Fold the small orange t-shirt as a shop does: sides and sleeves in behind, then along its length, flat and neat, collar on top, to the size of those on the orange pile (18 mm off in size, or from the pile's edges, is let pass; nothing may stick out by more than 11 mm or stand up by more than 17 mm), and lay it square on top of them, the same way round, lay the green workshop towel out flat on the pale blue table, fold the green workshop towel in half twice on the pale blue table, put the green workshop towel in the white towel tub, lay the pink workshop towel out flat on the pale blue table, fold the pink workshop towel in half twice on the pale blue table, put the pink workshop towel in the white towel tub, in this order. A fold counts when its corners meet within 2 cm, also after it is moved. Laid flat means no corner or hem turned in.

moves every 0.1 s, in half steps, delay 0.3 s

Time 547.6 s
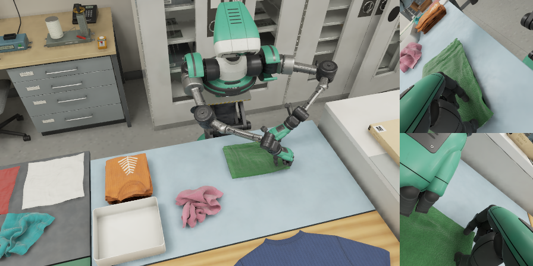C546 R600815506500600500599500517020t515522624i515571625m507543574r490540566l478539560e507771544 L594815541500600500597500524019t515477624i515429625m506457574r490460566l479461560e666753611

R500504500 L500504500
R500506500 Li499500500
hold
hold
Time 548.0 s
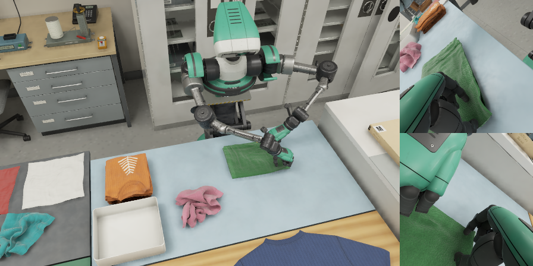C546 R600816506500600500599500517020t515522624i515571625m507543574r490540566l478539560e507772544 L594816541500600500597500524019t515477624i515429625m506457574r490460566l479461560e666753610

R500502500 L500504500t501501500
R500504500t501503500i500497500 Lt501496500i501503500
Rt501511498i501489498m500500498r500500498l501501498 Lt501488498i501511498m500500498r500500498l500500498
Rt502519495i502481495m500500497r500500497 Lt502480495i503518495m500500497r500500497l501500497
Rt502520494i503481494m500500497l501500497 Lt502481494i503519494m500500497r500500497
R499504498t501509498i501492498m500500497r500500497l500500497 L501504502t501491498i501508498m500500497r500500497l501499497
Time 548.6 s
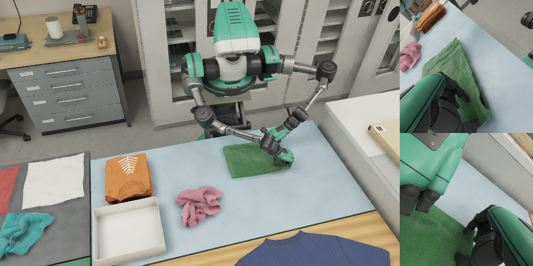C546 R600817506500600500599500517018t515524624i515570625m507543574r490540566l479539560e507772544 L594816541500600500597500524017t515476624i515430625m506457574r490460566l479461560e666753610

Rt500502500i500499500m500500497r500500497 Lt500498500i500502500m500500497r500500497
R500502500t500499501i499501501m500500497r500500497l500500498 Lt499501501i499500501m500500497r500500497l500500498
Rt499498501i499501501m500500497r500500497l500501498 L500504500i499499501m500500497r500500497l500500498
R502504499i499502501l500501498 Lt500502501i499499501m500500497r500499498
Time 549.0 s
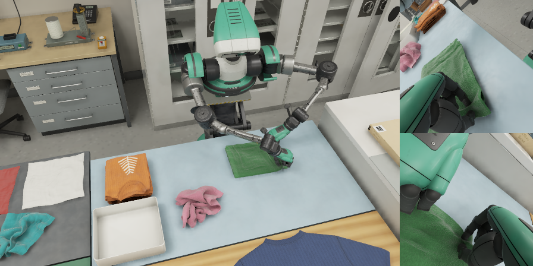C546 R600817506500600500599500517000t516536622i517557623m507543569r491540562l479539556e507772544 L594817541500600500597500524000t516464622i517441623m506457570r490460562l479460556e666753611

Rt500497501m500501499r499501499 Li499498501m500499499l500499499
R499506498i500502501m500501501r499501501l500500501 Lt500502501r500499500l500499500
Rt500496501i499504501m500500502r500500502 Lt500503501i499496501m500500502r500500502l500500502
R499504498t500494502i499506501m500498504r500501504l500500503 Lt500506501i499494501m500502505r500502504l501503503
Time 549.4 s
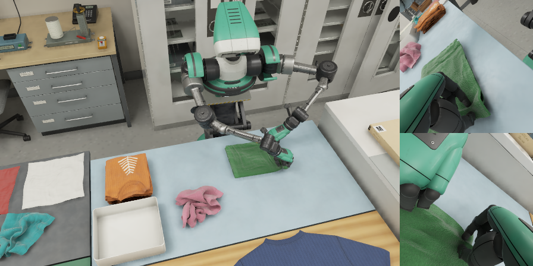C546 R600817506500600500599500517002t515534623i516559624m507544566r490540559l479540553e507772544 L594816541500600500597500524002t515466623i516441624m507456566r490459559l479459553e666753610

Rt500493502i499506501m500498505r500500504l500500503 Lt500506501i499494501m500500507r500501506l500502505
Ri499506501l500500503 Lt500506501i499494501
R499506498t499494501r500500502 Lt500505501i499494502m500500502l500499503
Rt500502500i500499500m499502502r500500502l501499502 Lt500498500i500499501m500500501
Rt501511497i502490497m499502500r500500499l501499500 Lt501488497i501508498m500500499r500500499l501499499
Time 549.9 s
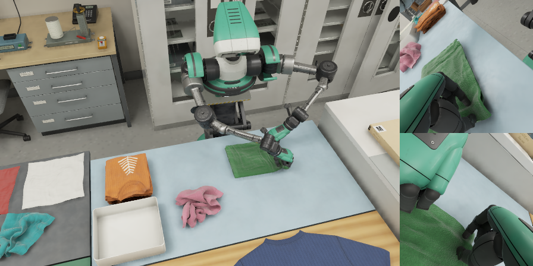C546 R600817506500600500599500517007t515531624i515563625m507542571r490541563l478540557e507772544 L594816541500600500597500524007t515470624i515438624m507457572r490460564l479462558e666753610

R499504498t502519494i503482494m500500498r500500497l501500498 Lt502480494i503516494m500500497r500500497l501500497
Rt502518494i503482494m500500497 L502504499t502483494i503516494
R500504500i502487495m500500497r500500497l501500498 Lt502486495i503514495m500500497r500500497l500500497
Rt501514495i502487495m500500497r500500497l500500498 Li502514495m500500497r500500497
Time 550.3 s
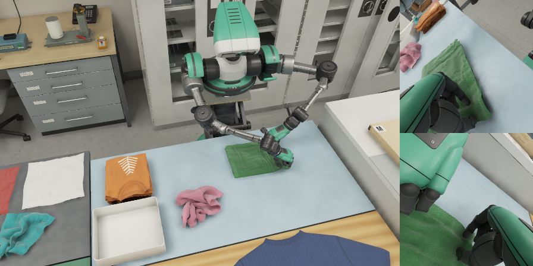C546 R600817506500600500599500517001t516535623i516560624m506544572r490541564l479539558e507772544 L594816541500600500597500524001t515465623i516440624m507457573r490460565l479460559e666754610

Ri502486495m500500497l500500498 L500504500t502486495m500500497r500500497l500500498
Rt501515495m500500497r500500497l500500498 Li502515495m500500497r500500497l501499498
Rm500500497l500501498 Lt501485494m500500497l501499498
Rt501516494i502485494m500500497r500501497l500501498 Lt501484494i502515494m500500497r500499498l500499498
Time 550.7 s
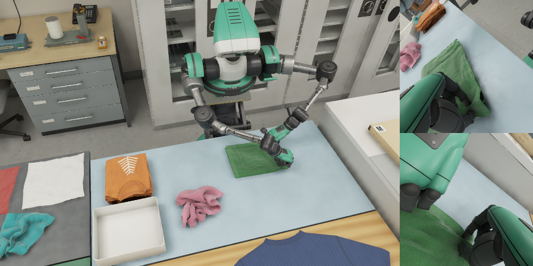C546 R600817506500600500599500517000t516538622i517558623m506543568r490541560l479540555e507772544 L594816541500600500597500524000t516462622i517442624m507457569r490460561l479460555e666754610

Ri502484494l500501498 L501506502i502516494l500500498
Rm500501498 Lt502483494m500499498r499499498l500499498
Rr499501499l500501499 Lr499499499l500499499
Rm500501499 L502504499
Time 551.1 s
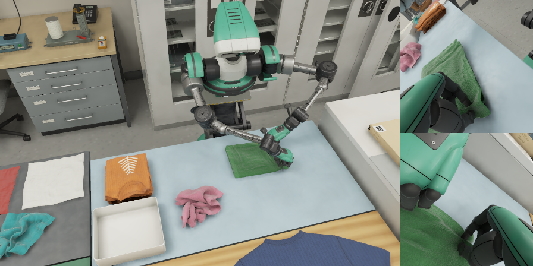C546 R600817506500600500599500517000t516538622i516558624m506543565r490541557l478541552e507772544 L594816541500600500597500524000t515462623i516443624m507457565r491460558l479459553e666754610

R499506498t502517494r500502499 Lt502482493i503517493m500499499r500498499
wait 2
R499502498i503483494 L500502500
R499498498i503483493 L500498500
R499492498 L498494501
R497486499t502518493i503483493 L498488501
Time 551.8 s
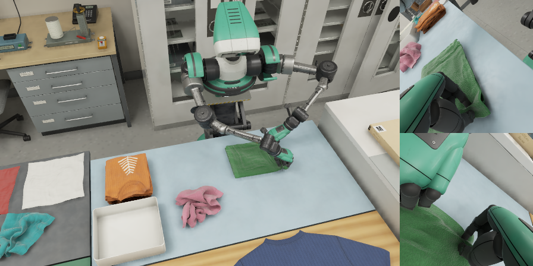C546 R600817506500600500599500517000t516538623i516557624m506545563r490543556l478542551e507772544 L594816541500600500597500524000t515462623i516443624m507455563r490457556l478458551e666754611

R496480500 L496482500
R494476500 L494480500
R493476498 L491478499
R492478496 L491480499
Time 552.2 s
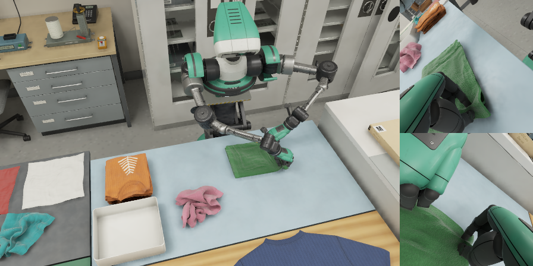C546 R600815506500600500599500517000t516538623i516557624m506545563r490543556l478542551e506772544 L593815541500600500597500524000t515462623i516443624m507455563r490457556l478458551e666753611

R490480497 L491480499
R491482499 L491482499
R491486499 L491484499
R496490500 L494488500
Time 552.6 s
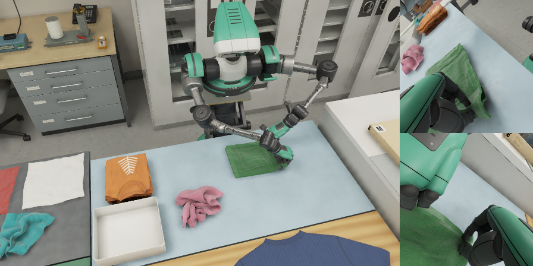C546 R598811506500600500599500517000t516538623i516557624m506545563r490543556l478542551e505770543 L592811541500600500597500524000t515461623i516443624m507455563r490457556l478458551e666752610

R497494499
L498498501
hold
hold
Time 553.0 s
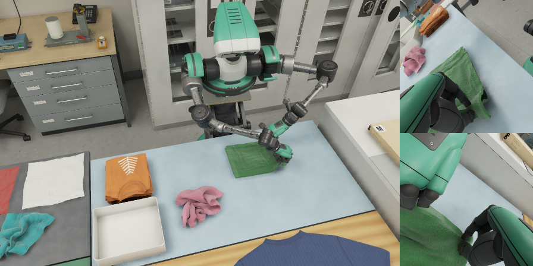C546 R597808505500600500599500517000t516538623i516557624m506545563r490543556l478542551e504769543 L591808541500600500597500524000t515461623i516443624m507455563r490457556l478458551e666751609

hold
R496494501 L496494500
R489488500 L491488499499500498500
R482480498499502498500 L484480497
R476476498500502496500 L477476496500500496500
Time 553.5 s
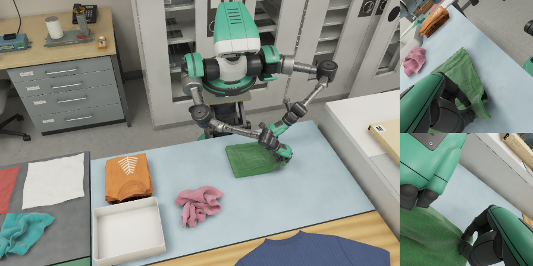C546 R597808505500600500599500517000t516538623i516557624m506545563r490543556l478542551e503769543 L590808540500600500597500524000t515461623i516443624m507455563r490457556l478458551e666751609

R471472498500500496500 L472474493
R469472497500500496500 L469472492502500495500e486480469
R466472495502500493500 L468472493502500493500e483476466
R466474495502500493500 L466472493502500493500
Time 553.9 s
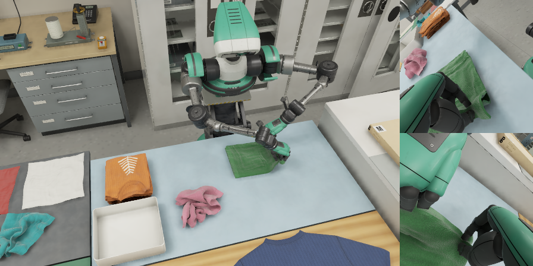C546 R593803505502600500599498516000t516538623i516557624m506545563r490543556l478542551e498769541 L586803540502600500597498524000t515462623i516443624m507455563r490457556l478458551e664750605

R464476494501500491500 L464476494501500491500
R463474492502500489500 L463476492503500490500
R460478491502500489500 L460478491502500489500
R460480491502500489500i503482493e458504501 L460478491502500489500
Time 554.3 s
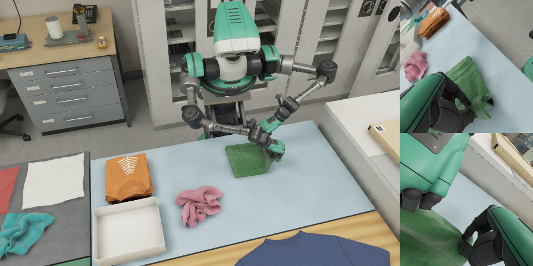C546 R586798504507600500598493516000t516539623i516557624m506545563r490543556l478542551e491769541 L580798538507600502597492524000t515462623i516443624m507455563r490457556l478458551e661745599

R462482495503500490500 L461482493502500489500
R466484493503500490500 L466484493503500490500
R473488495502498493500t502518493 L473488495502500493500t502482493e476476475
R480492497500500496500 L480492497500500496500e480482482
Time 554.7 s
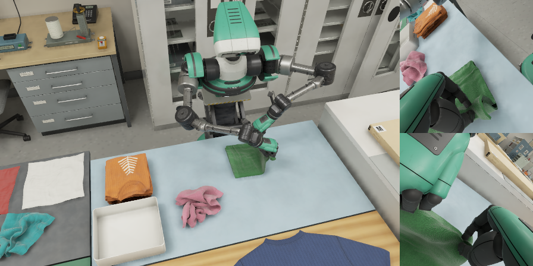C546 R579794502515599502598485516000t516539623i516557625m506545563r490543556l478542551e482771541 L572794537515599503596484523000t515462623i516443624m507455563r490457556l478458551e655741590

R489494500501500497500
L496498501
hold
R502500499
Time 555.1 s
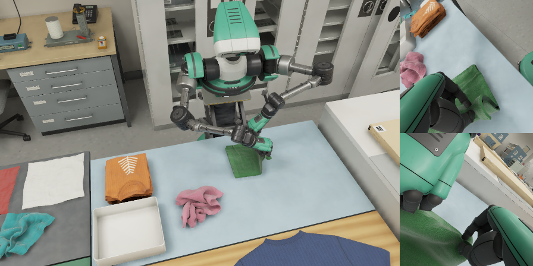C546 R574792502519598503597481516000t515539623i516558625m506545563r490543556l478542551e478772542 L568792536519598504595480523000t515462623i516443624m507455563r490457556l478458551e651738586

hold
hold
hold
R496502500499500498500 L496502500501500497500
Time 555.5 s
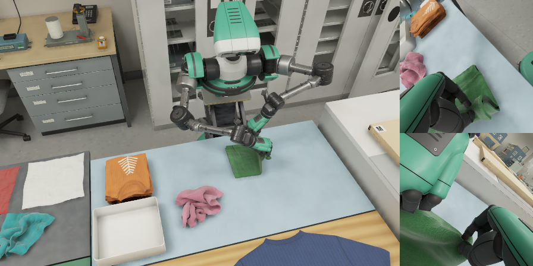C546 R574792501519598503597481516000t515539623i516558625m506545563r490543556l478542551e479772542 L568792536519598504595481523000t515462623i516443624m507455563r490457556l478458551e651738586

R490504497 L489504498502500495500
R482506496500500494500 L482506496502500493500
R477508496501500491500 L477508496501500491500
R473512495501500491500 L475510494503500490500
R474512493501500491500 L473512495504500488500
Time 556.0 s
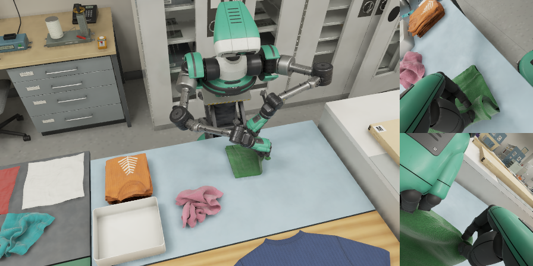C546 R573793501521598503596479516000t516539623i516558625m506545563r490543556l478542551e477773543 L566793535521598505595478523000t515462623i516443624m507455563r490457556l478458551e649738583

R472514493503500490500 L472514493504500488500
R473516495503500490500i504481492 L473516495502500489500
R473516495502500489500 L473516495502500489500
R475516494500498489500 L473516495502500489500
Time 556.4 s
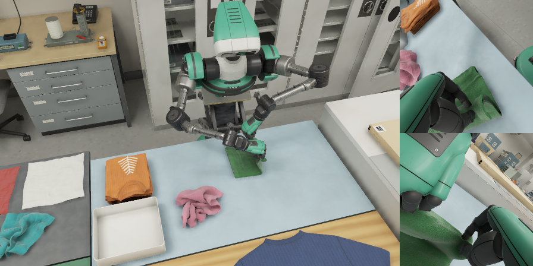C546 R568795500527596504595472516000t515539623i516558625m506545563r490543556l478542551e472777545 L562796534529595507593470522000t515462623i516444624m507455563r490457556l478458551e642736577

R475518494501498491500 L475516494502500489500e459490475
R476518494503500490500 L475518494502500489500
R476518494503500490500 L476518494503500490500
R476520494503500490500 L477520496503500490500
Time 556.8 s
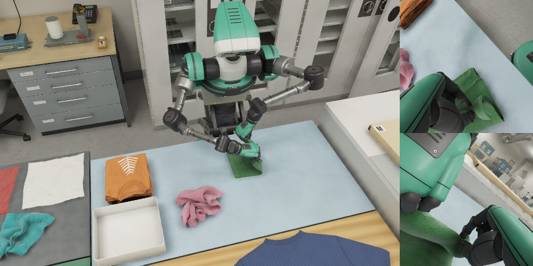C546 R563799499534594505593466516000t519540623i521558625m506545563r490543556l478542551e468781547 L557799533536593509590462522000t515462623i516444624m507455563r490457556l478458551e635735572

R477522496501500491500 L477522496501500491500
R477522496500500489500 L478522498501500491500
R478522498500500489500 L479522495501500491500
R479522495501500491500 L480522497503500490500
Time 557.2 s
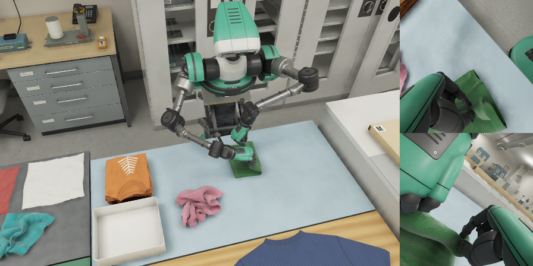C546 R559803498540591507590459515000t519540623i521558625m506545563r490543556l478542551e465784550 L552803532543590511587456521000t515462623i516444624m507455563r490457556l478458551e627735568

R482522496502500493500 L480520497501500491500
R483518495502500493500e490508508 L482518496502500493500
R487514499502500493500e491504505 L487514499500500496500
R491510499 L491510499500500496500
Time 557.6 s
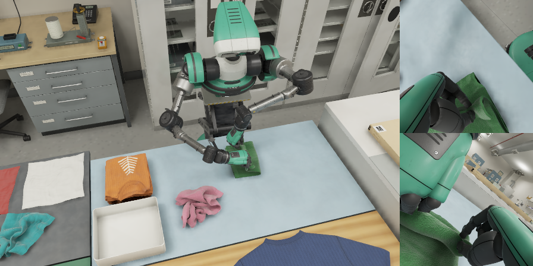C546 R555807497546589507587454515000t519540623i521558625m506545563r490543556l478542551e463788552 L548807532548587512584450521000t515463623i516444624m507455563r490457556l478458551e620736564

R496506500 L496504500
hold
L500500500
hold
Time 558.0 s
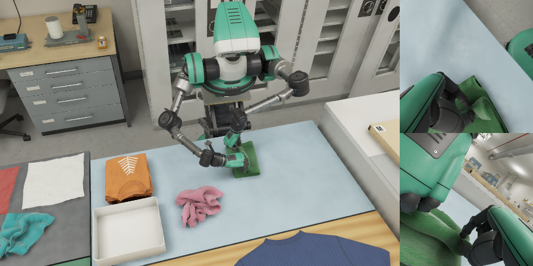C546 R553810496549587508586451514000t518540623i521558625m506545563r490543556l478542551e462788553 L546810531551585513583447520000t515463623i516444624m507455563r490457556l478458551e616737563

hold
Rt499515494i498482492m500500501r500500501 Lt502483494i503514495m499500501
Rt498507498i496490496m500499505r499500503l500500502 Lt501491497i501507498m500502503r500502503l500500502
Rt497493501i495502499m500500506r500499506l501497505 Lt500505500i499494501m500502509r500501505l501503505
Rt499488501i497507500m500499508r500498506l501497507 Lt499509501i498491501m500501506r500502506l500502504
Rt500488501i499508500m500500504 Lt499509501i498491501l500501503
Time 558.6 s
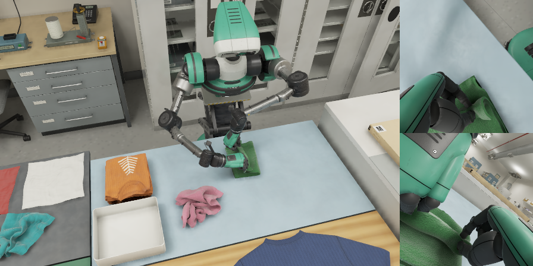C546 R553810496549587508586451514000t516540623i518558625m506544565r490543557l478542552e462789553 L546810531551585512583448520000t516463624i517444624m506456564r490458557l478458552e616737563

Rm500500502r500500502l500500503 Lm500500502r500500502l500500502
Rt500498500i500502500m500500502r500500502 Lt500502500i500499500r500500502
Rt500501500r500500502 Lm500500502r500500502l500500502
Rt500497500i500503500m500500502 Lt500504500i500496500m499500502r500500502
